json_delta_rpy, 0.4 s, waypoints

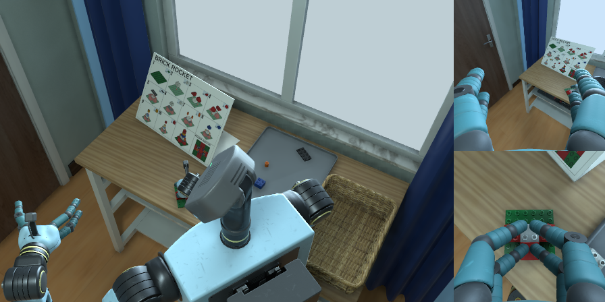R 533 -101 62, 53 -18 -83, -32 -95 0, 1, tips 19 -10 130, 19 8 129, -19 8 129, -19 -8 129. L 346 341 512, 87 -40 -27, -43 -90 -6, 112, tips 19 66 131, 19 -66 131, -19 -66 131, -19 66 131. Base. Camera -402 297 1467, 55 -33 -76, -51 -86 0

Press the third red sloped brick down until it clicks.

{"right": {"position": {"x": 0.1, "y": 0.3, "z": -1.9}, "grip": 0.00, "thumb": {"thumb_x": 0.0, "thumb_y": 0.0, "thumb_z": 0.9}, "index": {"index_x": 0.0, "index_y": -1.1, "index_z": 0.3}, "middle": {"middle_x": 0.0, "middle_y": -0.6, "middle_z": 0.6}, "ring": {"ring_x": 0.0, "ring_y": 0.1, "ring_z": 0.6}}, "left": {"position": {"x": -0.1, "y": -0.1, "z": 0.0}}, "base": {"forward": 0.2, "left": 0.1, "turn_left": 0.0}}
